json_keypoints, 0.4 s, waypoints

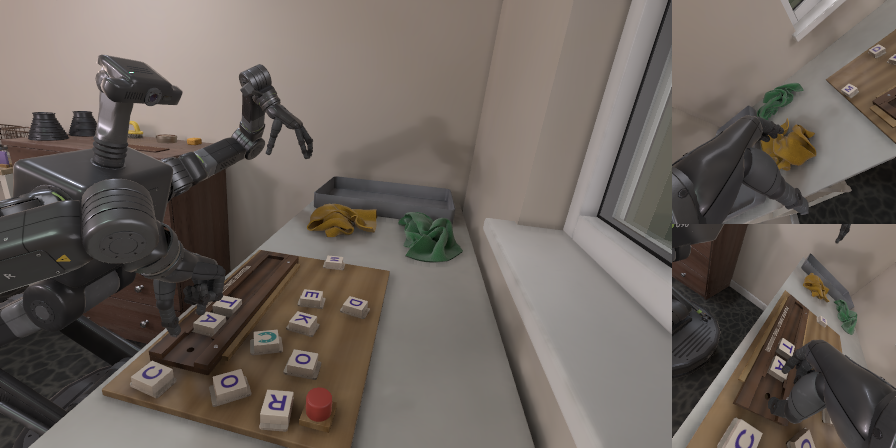R 463 -275 75, 0 0 -100, 11 99 0, 26, tips 16 18 124, 14 75 125, 6 44 67, -10 41 60, -22 40 54. L 426 317 243, 0 0 -100, -100 0 0, 96, tips 15 12 123, 21 -106 124, 4 -106 125, -13 -107 122, -28 -104 102. Base. Camera 757 -692 412, -16 93 -34, 98 19 6
{"right": {"points": [462.7, -274.6, 195.1, 460.2, -297.4, 75.1, 465.2, -251.7, 75.1], "thumb": [15.8, 18.1, 124.4], "index": [14.4, 74.5, 125.3], "middle": [6.4, 43.7, 67.4], "ring": [-9.9, 41.5, 59.6], "little": [-21.5, 39.9, 53.8]}, "left": {"points": [426.8, 316.9, 362.7, 368.4, 316.8, 242.9, 484.4, 316.9, 242.5], "thumb": [15.1, 12.0, 123.1], "index": [21.1, -105.7, 124.2], "middle": [4.0, -106.2, 125.3], "ring": [-12.5, -106.9, 121.5], "little": [-28.1, -104.4, 102.2]}, "base": [0.0, 0.0, 0.000]}

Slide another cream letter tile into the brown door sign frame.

{"right": {"points": [451.1, -348.7, 176.3, 446.7, -370.8, 56.2, 455.8, -325.6, 56.4], "thumb": [15.2, 18.3, 124.4], "index": [14.5, 74.3, 125.3], "middle": [6.4, 43.7, 72.8], "ring": [-9.9, 39.5, 64.3], "little": [-21.6, 39.9, 56.6]}, "left": {"points": [426.8, 316.1, 362.8, 368.5, 316.0, 242.9, 484.5, 316.1, 242.6]}, "base": [-0.1, 0.0, 0.000]}
